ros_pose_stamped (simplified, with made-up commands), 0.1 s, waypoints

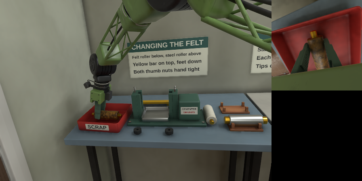R 1075 360 22, 13 18 -97, 81 -59 0, 38. Base. Camera 246 452 411, 90 -30 -33, -34 -93 -9
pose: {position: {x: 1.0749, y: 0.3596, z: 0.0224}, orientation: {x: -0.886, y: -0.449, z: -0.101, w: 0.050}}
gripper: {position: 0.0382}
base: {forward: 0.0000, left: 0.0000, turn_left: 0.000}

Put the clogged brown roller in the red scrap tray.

pose: {position: {x: 1.0750, y: 0.3597, z: 0.0179}, orientation: {x: -0.885, y: -0.449, z: -0.106, w: 0.055}}
gripper: {position: 0.0277}
base: {forward: -0.0001, left: 0.0001, turn_left: 0.000}
